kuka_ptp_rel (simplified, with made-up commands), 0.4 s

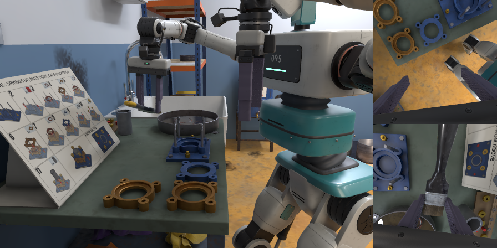R joints 117 39 -107 95 -74 92 -6, 485 -219 124, 4 -9 -100, 85 -52 8, 50. L joints 121 46 -87 122 122 -99 39, 320 163 187, 0 0 -100, -65 -76 0, 128. Torso joints 304. Base. Camera 648 726 331, -28 -92 -27, -95 30 -2

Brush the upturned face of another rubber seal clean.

R: PTP_REL {A1 0.37, A2 34.48, A3 3.29, A4 23.13, A5 -3.15, A6 -17.90, A7 -4.56}
R: GRIP(39.8)
L: PTP_REL {A1 0.02, A2 0.05, A3 0.02, A4 0.03, A5 0.02, A6 -0.01, A7 -0.01}
